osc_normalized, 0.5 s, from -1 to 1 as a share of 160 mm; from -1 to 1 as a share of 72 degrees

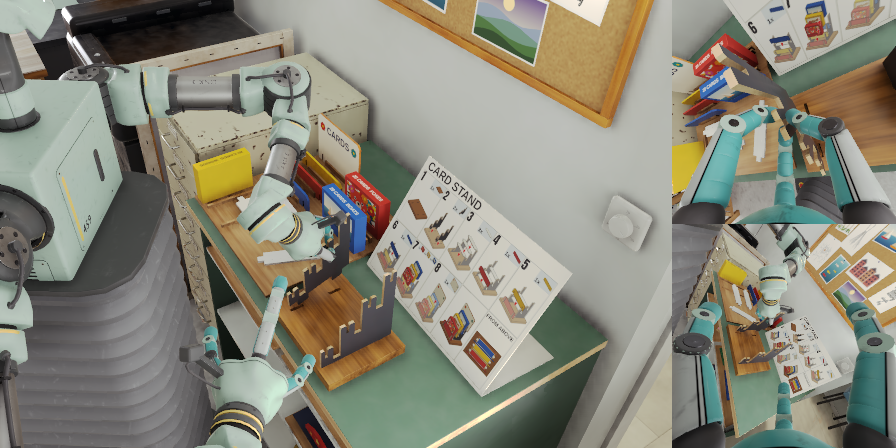R 423 -251 366, 8 99 -11, 97 -5 26, 142, tips 0 -82 147, 71 41 147, -71 41 147. L 488 134 168, 42 51 -75, 64 -75 -14, 11, tips 0 10 147, 13 -6 146, -14 -6 146. Base. Camera 527 -798 1017, -2 76 -64, 100 3 1

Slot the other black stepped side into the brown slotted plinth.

[0.000, 0.000, 0.000, 0.000, 0.000, 0.000, -1.00, 0.000, 0.000, 0.000, 0.000, 0.000, 0.000, 0.000, 0.000, 0.000, -0.012, 0.026, 0.015, -0.106, 0.014, -0.069, 1.00, 0.000, 0.000, 0.000, 0.000, 0.000, 0.000, 0.000, 0.000, 0.000, 0.000, 0.000, 0.000]
